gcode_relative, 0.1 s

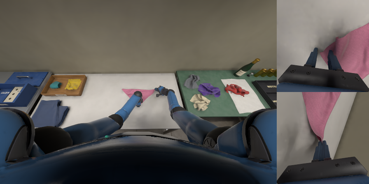R 650 -200 50, 61 44 -66, 44 51 74, 2. L 479 2 14, 3 -1 -100, 100 3 3, 36. Base. Head 0 60. Camera 97 0 946, 50 0 -87, 0 -100 0

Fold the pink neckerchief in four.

T1 G91 G1 X0.0 Y0.0 Z0.0 A0.0 B0.0 C0.0 S0.0
T2 G91 G1 X0.7 Y0.1 Z-1.0
